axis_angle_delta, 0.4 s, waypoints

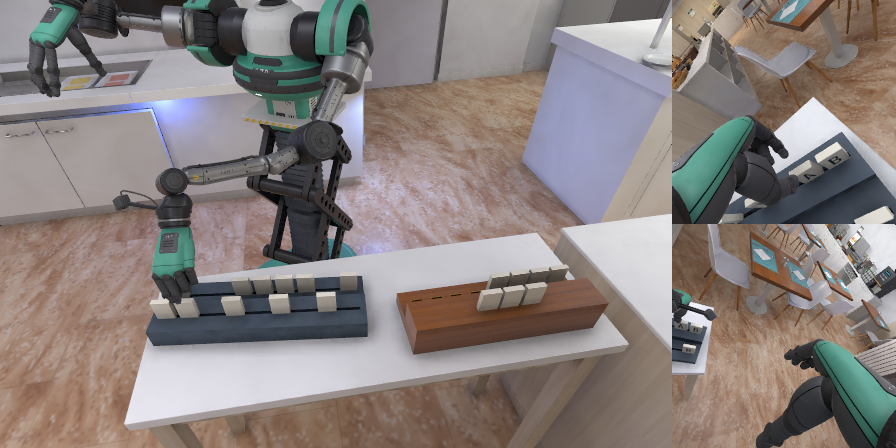R 462 -222 466, 0 0 -100, 100 0 0, 96, tips 15 -12 123, 21 106 124, 4 106 125, -13 107 122, -28 104 102. L 651 87 134, 0 2 -100, -91 -42 -1, 13, tips 15 -27 124, 15 -67 125, 6 -44 74, -10 -41 66, -21 -39 59. Base. Camera 985 608 731, -69 -33 -64, -40 92 -4

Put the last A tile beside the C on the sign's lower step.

right position: 0.0 0.1 0.0
left position: 0.0 0.0 -1.1; rotation: -0.68 -0.73 0.11 0.4; gripper: 1.3; thumb: 0.0 0.0 0.0; index: 0.0 0.0 0.0; middle: 0.0 0.0 0.0; ring: 0.0 0.0 0.0; little: 0.0 -0.1 -0.1
base: 0.0 0.0 0.0
